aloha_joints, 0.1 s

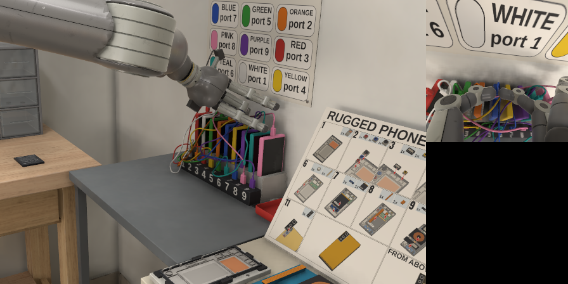R joints 63 99 79 101 44 -75 7, 797 -190 189, 76 -33 -56, -34 -94 8, 3, tips 0 -14 158, 30 123 159, 0 13 160, -30 123 159. Torso joints 914. Base. Camera -263 -810 473, 80 53 -29, 56 -83 4
[1.096, 1.731, 1.382, 1.769, 0.767, -1.301, 0.128, 0.02, 0.000, -0.014, 0.158, 0.030, 0.123, 0.159, 0.000, 0.013, 0.160, -0.030, 0.123, 0.159, 0.914, 0.000, 0.000, 0.000]

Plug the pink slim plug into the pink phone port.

[1.097, 1.747, 1.378, 1.754, 0.756, -1.282, 0.122, 0.08, 0.000, -0.018, 0.158, 0.030, 0.125, 0.157, 0.000, 0.019, 0.163, -0.030, 0.125, 0.157, 0.913, 0.000, 0.000, 0.000]
